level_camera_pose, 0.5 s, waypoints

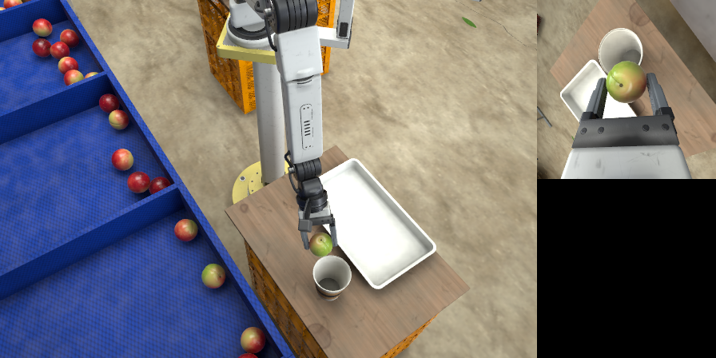R 86 988 457, 18 79 -58, -98 21 -1, 54. Camera 1151, -3 84 54, 100 3 0
R522747364518579442402521499054

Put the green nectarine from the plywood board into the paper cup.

R529747354518579442402521499052
